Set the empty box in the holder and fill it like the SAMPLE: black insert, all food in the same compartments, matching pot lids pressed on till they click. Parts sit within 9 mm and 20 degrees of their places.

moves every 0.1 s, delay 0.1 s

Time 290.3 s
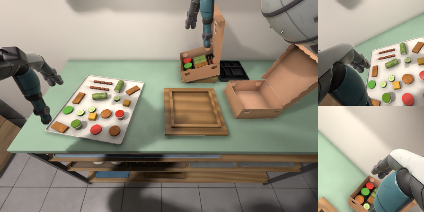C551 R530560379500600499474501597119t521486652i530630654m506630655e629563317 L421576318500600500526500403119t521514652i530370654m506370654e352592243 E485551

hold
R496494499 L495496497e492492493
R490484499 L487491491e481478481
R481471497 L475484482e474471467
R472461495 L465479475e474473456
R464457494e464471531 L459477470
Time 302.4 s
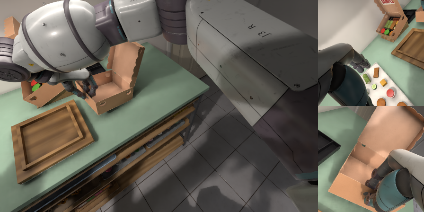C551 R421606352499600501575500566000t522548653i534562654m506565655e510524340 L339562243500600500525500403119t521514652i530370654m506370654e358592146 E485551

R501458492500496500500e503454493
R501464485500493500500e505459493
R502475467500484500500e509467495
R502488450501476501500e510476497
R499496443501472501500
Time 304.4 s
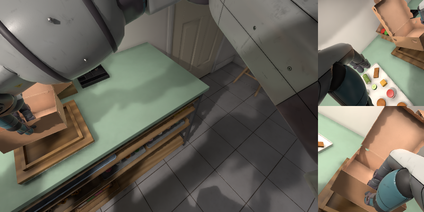C551 R400594304492599493441501581000t522548653i530563655m507563654e519510340 L339562243500600500525500403119t521514652i530370654m506370654e359592146 E485551

hold
R500500501
hold
hold
R506506497500499501500
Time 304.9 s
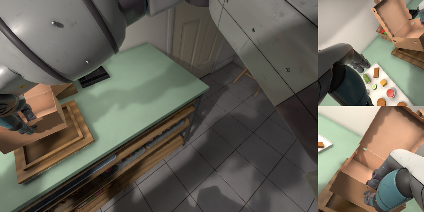C551 R400594305491599493441500581000t523548653i532563655m507564654e519510340 L339562243500600500525500403119t521514652i530370654m506370654e358592146 E485551

R510513494499499502500
R510518495499500502500
R506518498i496479490
R502514502
R500509505
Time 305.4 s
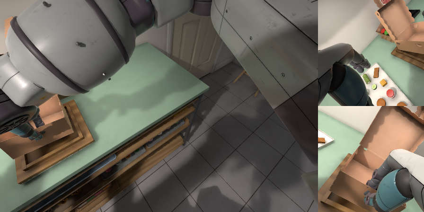C551 R403602303489599492441500581000t522548653i531563655m507564654e521515342 L339562243500600500525500403119t521514652i530370654m506370654e358592146 E485551

R501504508
R502503509
R501506504501500498500
R499512498503500497500e487498496
R498515495504500496500i498480491
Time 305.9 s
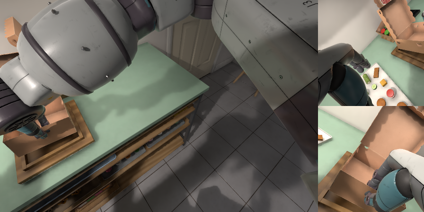C551 R403605305491599494441500580000t522548653i530563655m507564654e520516342 L339562243500600500525500403119t521514652i530370654m506370654e358592146 E485551

R498516495504500496500
R499515496502500497500
R501516497502500498500
R502514497
R502513497501500499500t503521492i497485493m500493497
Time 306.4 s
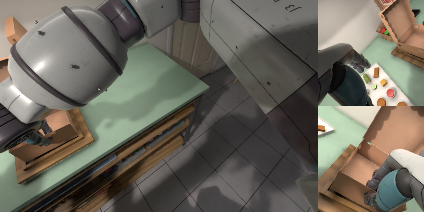C551 R403612303495600498441499580000t523548653i532562655m507564654e514518341 L339561243500600500525500403119t521514652i530370654m506370654e358592146 E485551

Rt501507498i499495498m500498499
R501504500t500499500i501500500m500501500
Ri502500500
Ri501501500
Rt500500499m500501500
